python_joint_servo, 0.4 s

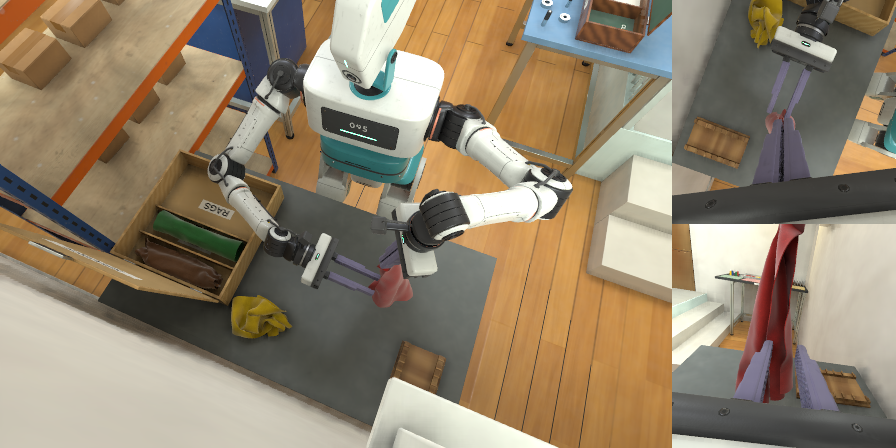R joints 58 22 -63 92 -66 36 -53, 480 156 1017, 3 98 -17, 100 -3 1, 31. L joints 121 39 -85 80 -60 105 -11, 469 174 1182, 5 -25 -97, -88 -46 7, 2. Torso joints 329. Base. Camera 752 183 1983, -37 -16 -91, -35 94 -2
right.servo_j([1.020, 0.389, -1.108, 1.598, -1.153, 0.636, -0.924])
right.gripper.move(0.031)
left.servo_j([2.118, 0.674, -1.486, 1.393, -1.053, 1.833, -0.199])
left.gripper.move(0.002)
torso.move(0.329)
base.move(0.000, 0.000, 0.000)

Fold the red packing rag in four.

right.servo_j([0.978, 0.374, -1.107, 1.572, -1.151, 0.634, -0.978])
left.servo_j([2.118, 0.674, -1.486, 1.393, -1.053, 1.833, -0.197])
left.gripper.move(0.001)
